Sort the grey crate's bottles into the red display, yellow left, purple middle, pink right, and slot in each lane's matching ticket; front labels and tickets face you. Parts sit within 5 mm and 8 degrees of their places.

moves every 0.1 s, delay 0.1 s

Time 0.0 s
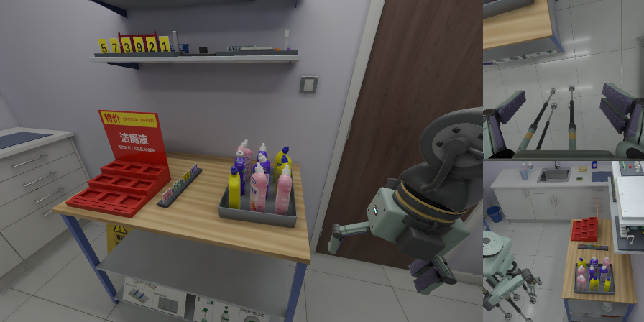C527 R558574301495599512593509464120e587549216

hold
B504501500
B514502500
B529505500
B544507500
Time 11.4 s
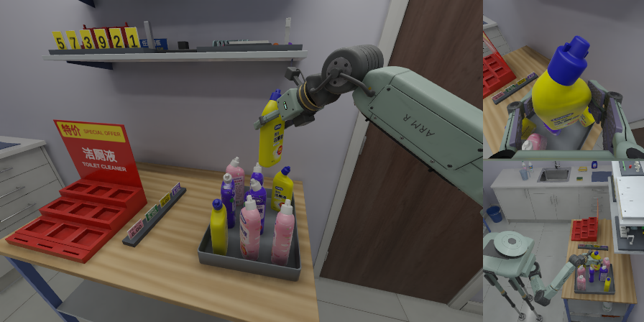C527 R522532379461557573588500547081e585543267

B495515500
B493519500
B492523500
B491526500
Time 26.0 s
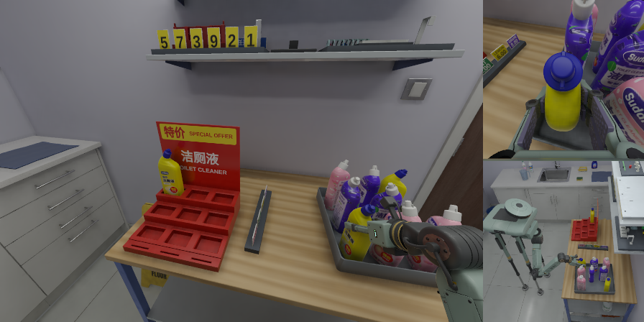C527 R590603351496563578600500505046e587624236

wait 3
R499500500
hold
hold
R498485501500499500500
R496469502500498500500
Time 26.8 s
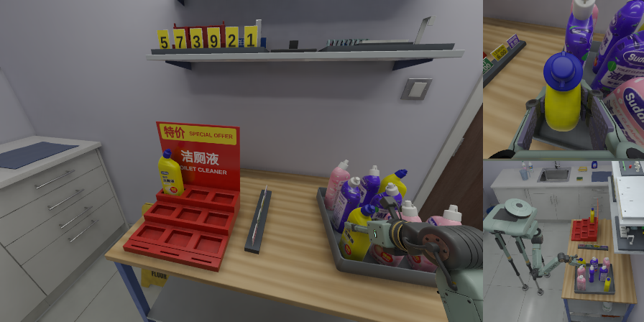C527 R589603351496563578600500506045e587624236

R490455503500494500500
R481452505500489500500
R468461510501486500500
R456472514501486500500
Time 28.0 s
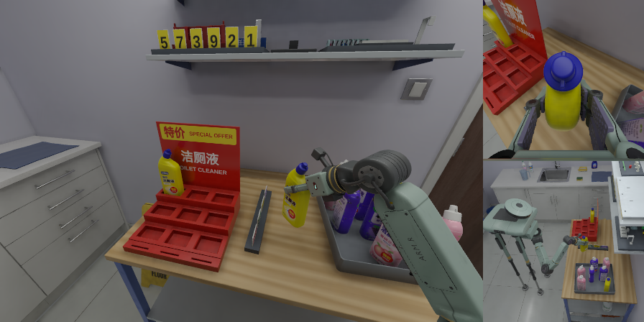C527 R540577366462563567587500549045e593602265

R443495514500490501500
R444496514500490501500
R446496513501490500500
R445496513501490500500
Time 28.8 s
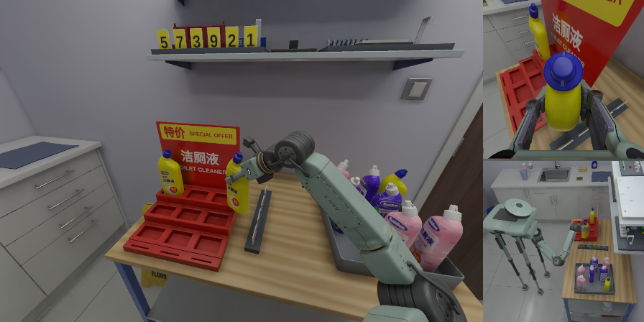C527 R493575377444563553569500572045e581592294

R444499511501489500500
R444500510501489500500
R445501509500489500500
R445502509500488500500
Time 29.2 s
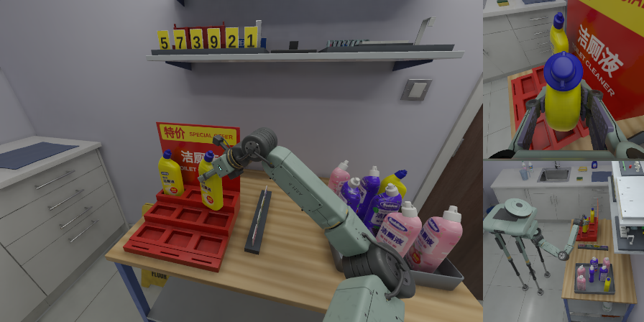C527 R470576381436563544557500582045e570590308

R445503508501488500500
R445504507501488501500e461500527
R444504507500488501500
R444506507500488500500
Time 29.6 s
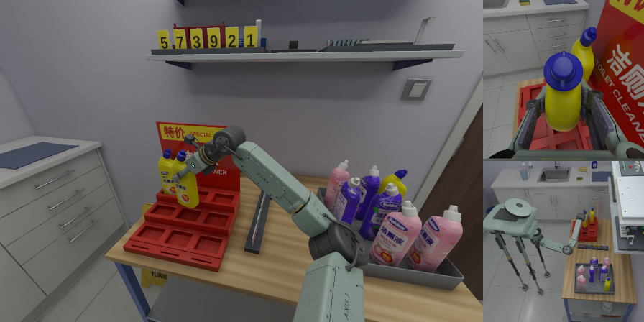C527 R446578385429563532541500591045e555587320

R446507507501488500500
R449509507501488501500
R464515506500491501500
R481520504500495500500
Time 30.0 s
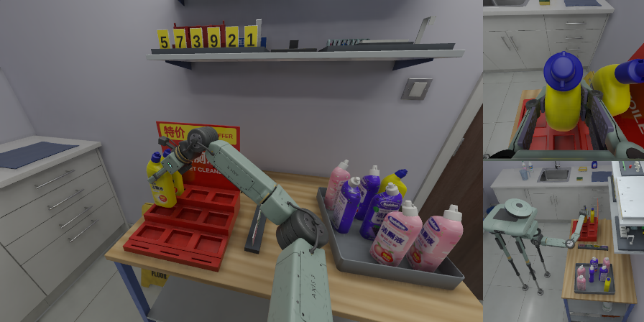C527 R424581388424563519525500597045e537586329

R494515502
hold
R501499500
hold
R501500500
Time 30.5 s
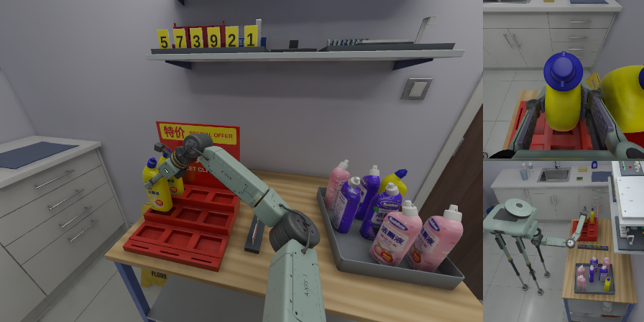C527 R421587388424563517522500598045e533589330

R501504500501499500500
R501508500501498500500
R501512500
R501513500
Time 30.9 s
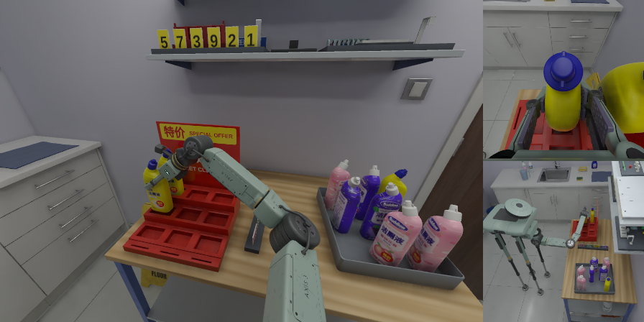C527 R421589389424563517521499598045e533590330

R501513499
R500511499
R500507499
hold
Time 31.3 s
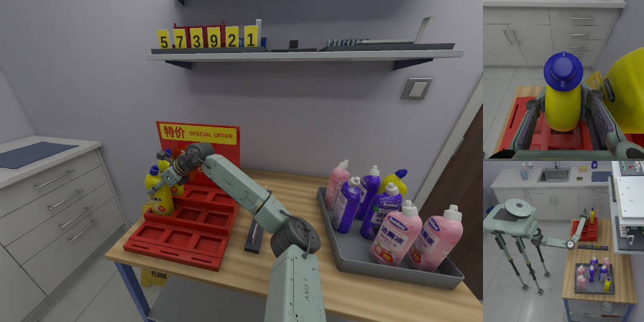C527 R422594388424563516521500598045e534594329

hold
hold
R500499500500500500500
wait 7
R500500500500500500512
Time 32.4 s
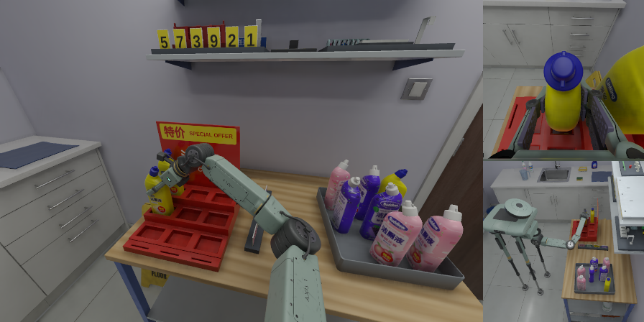C527 R421595388424562517520499598045e534594329

hold
hold
hold
R502498500
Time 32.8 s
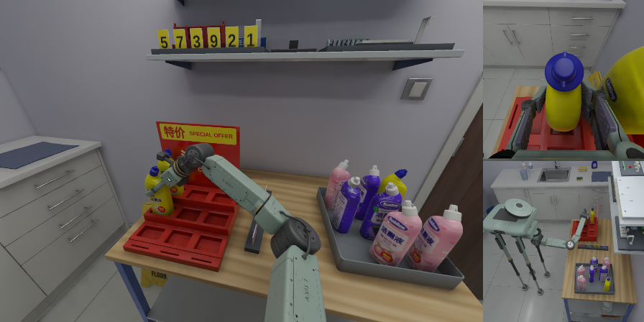C527 R421595388424562517520499598058e534594329

R507490499500501500500
R514481497500502500500
R519476496500503500500
R524475496500505500500
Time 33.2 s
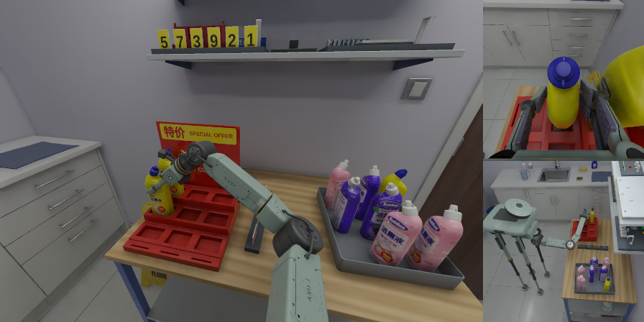C527 R423592388424562517521499598058e536592329

R531475495500509500500
R540475493500513500500
R547478491500517500500
R551482490499519500504
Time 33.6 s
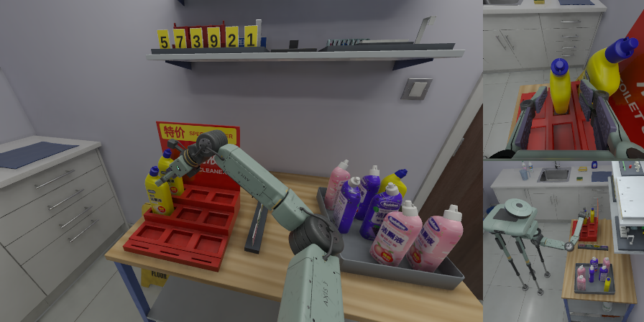C527 R434582386426562525531499595057e546587325

R552486489499519500500e539493475
R553489488500520500505e536497474
R553493486500520500500
R553495485500520500504
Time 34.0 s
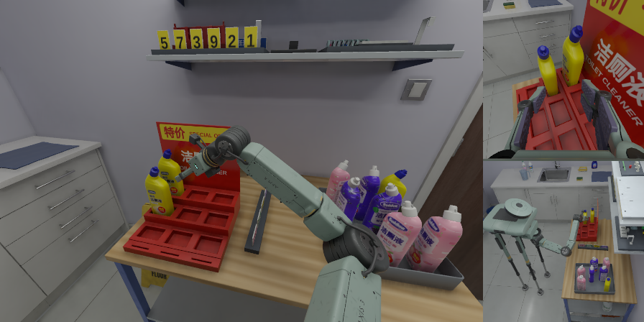C527 R458575381437562546559499581064e563585315

R554496485499520500500
R554497485499520500505
R553499485499520499500
R554500485500520499505
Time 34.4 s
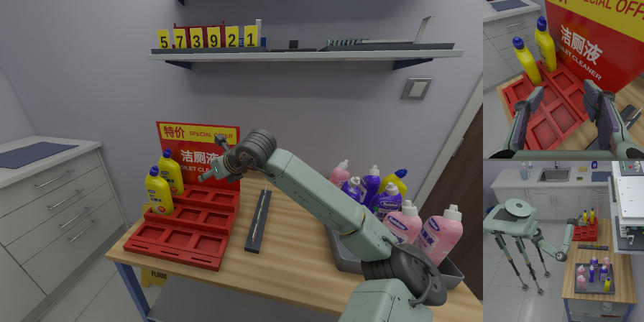C527 R480572375452562562579500561071e577583301

R553501486500520500500
R552502487499520500504e518501469
R550504488499520500500
R549505489499520499504
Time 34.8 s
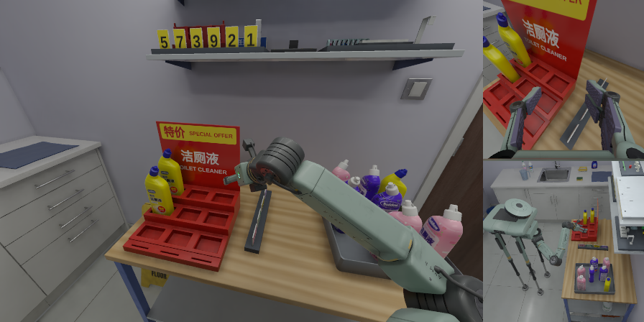C527 R502573369472561574593500536079e587583287

R549506490500521499500
R548506490500521500504
R548506489500521500500
R547505488499520499504
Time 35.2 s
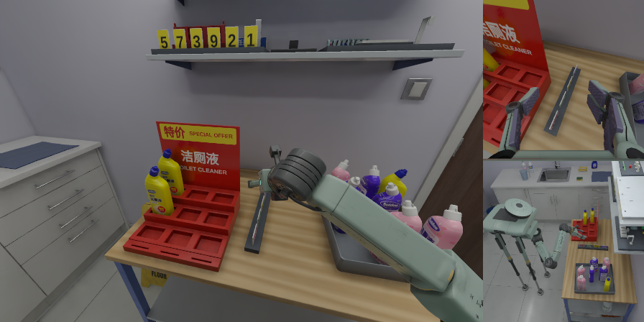C527 R520575365491561578599500511084e592583275

R546503487499520499500
R545502487500521500504
R544501487500521500500
R543500486500520500504
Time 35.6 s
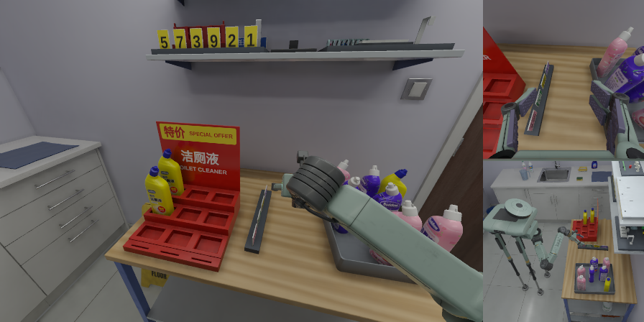C527 R541576360517562577598500479093e595581265

R542499485500520500500
R542498485500521499503e503474475
R542498485500521499500e501461469
R543497485500521499500e500465471
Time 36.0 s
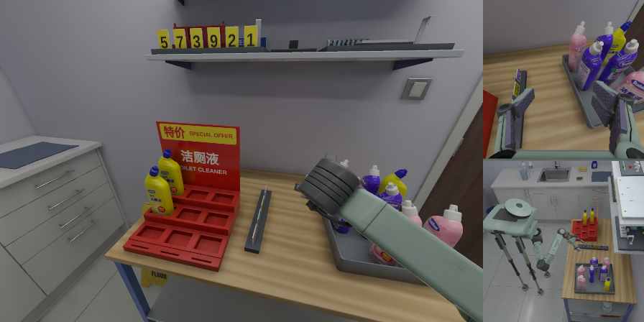C527 R557576354535561571589500455098e597577257

R543497485500520500500e498474477
R543498486499520500504e496472480
R545498486499520500500e495473482
R547497487500520500500e492469483
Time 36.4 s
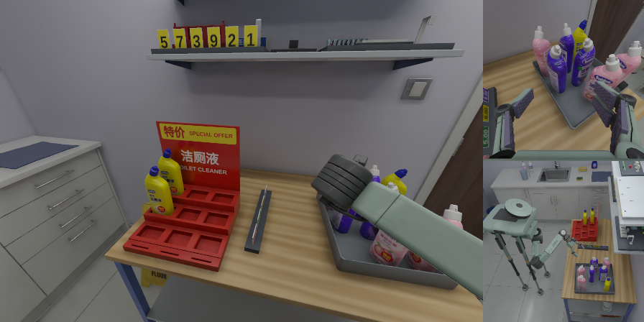C527 R577575348556561555570500429102e596564246

R549498489500521500500e494476488
R547498490500519500500e496487496
R541499492500516500500e498494501
R530499494500512499500
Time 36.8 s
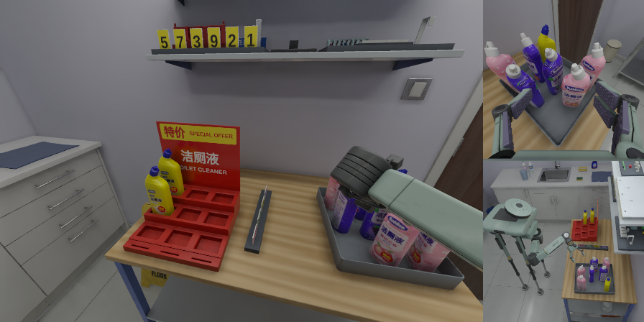C527 R596574343570562537547500412103e594555241

R516499497500507499500
hold
hold
hold
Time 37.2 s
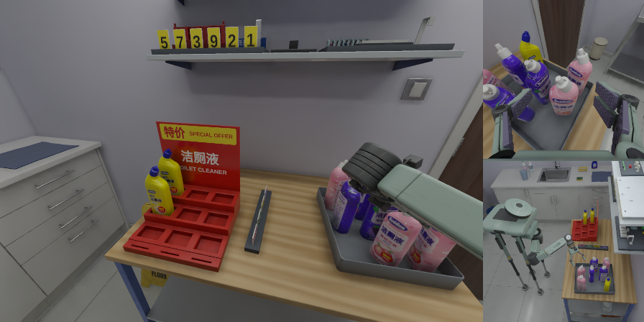C527 R605574341574561529537500407103e593554242

R500500500
R502503501
R507515503
R513528505
R517537507
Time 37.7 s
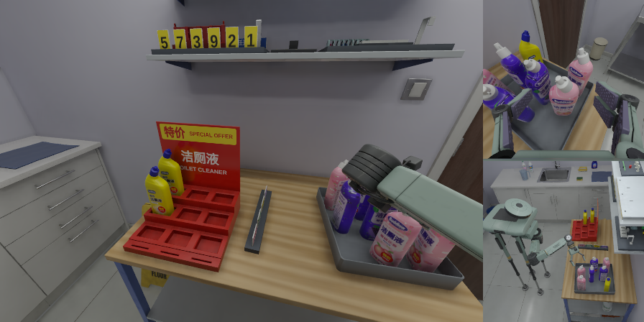C527 R606576342574561529537500407103e594555242

R518539507
R516535506
R512527504
R509520503
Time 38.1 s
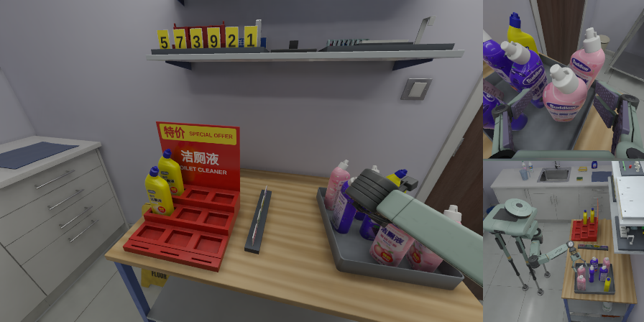C527 R613591345574561529537499407103e596563242

R506514502
R503507501
hold
R500500500
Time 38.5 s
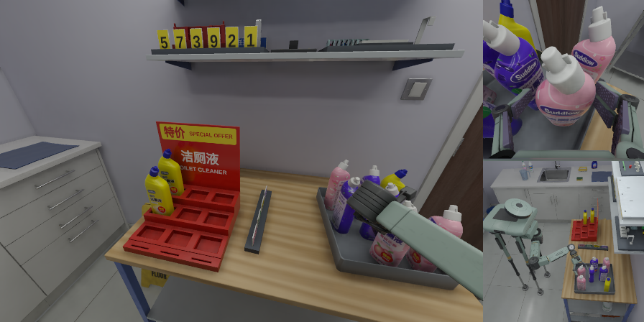C527 R615598346574561529537499407103e596566242

R500500500500500500460
R500500501500500500460
R500500500500500500460
R500500500500500500462
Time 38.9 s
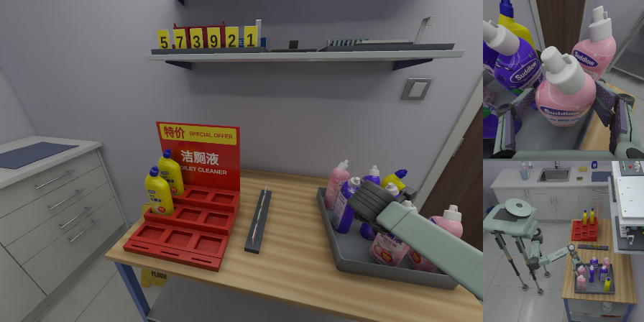C527 R615598346574561529537500407094e597566242

hold
hold
hold
hold
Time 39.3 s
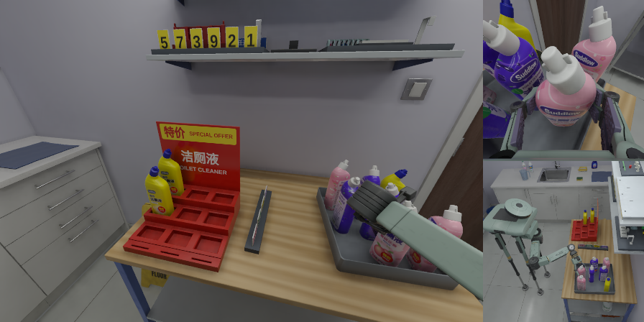C527 R615598346574561529537499407076e597566242

hold
hold
R496485502
R489471505500499500500
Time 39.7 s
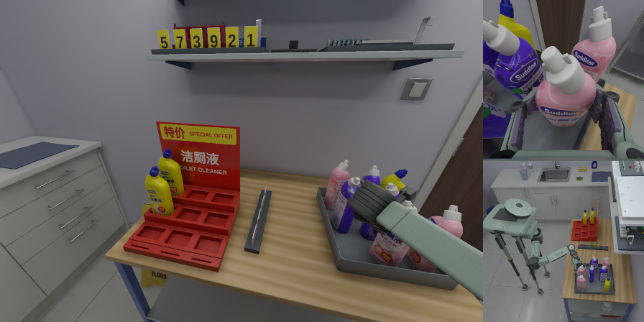C527 R615598346574561529537499407076e597566242

R477459511501498499500
R465459514501498499500
R455464520501497499500
R451471522500496500500
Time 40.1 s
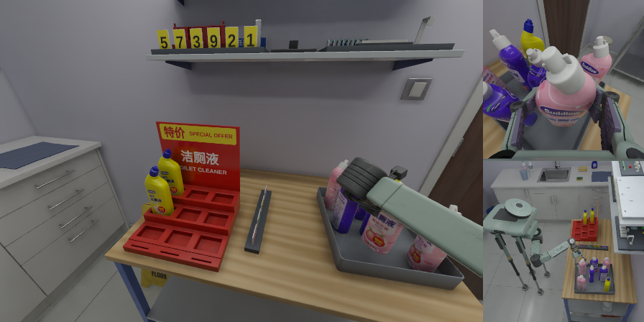C527 R605583350573561531539500408076e595559247

R450478522500495500500
R448480522501495500500
R447482522501494499500
R447483522500494499500
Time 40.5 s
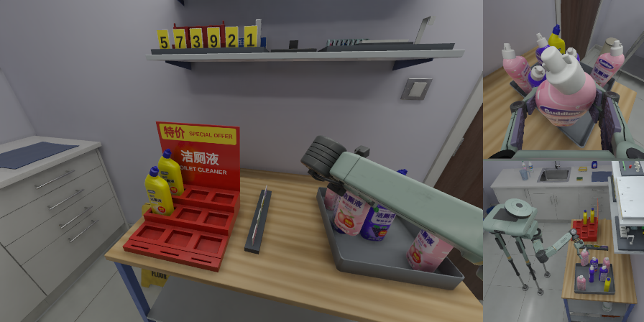C527 R584575359571561536545500411076e591552261

R447486521500493500500
R447488521500491500500
R446488521500488500500
R446488522500486500500
